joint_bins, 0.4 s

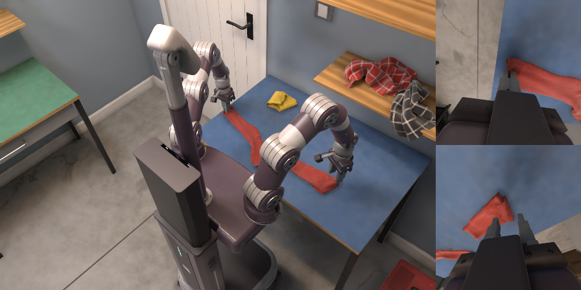R joints 12 22 25 104 1 28 13, 412 -262 862, 0 1 -100, -43 -90 0, 40. L joints 28 56 -2 97 6 30 -31, 452 385 787, 0 -6 -100, 3 -100 6, 4. Torso joints 655. Base. Camera -427 -601 2066, 41 51 -76, 71 -70 -9

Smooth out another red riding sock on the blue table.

128 128 128 128 128 128 128 108 128 133 126 119 127 134 130 5 128 128 128 128
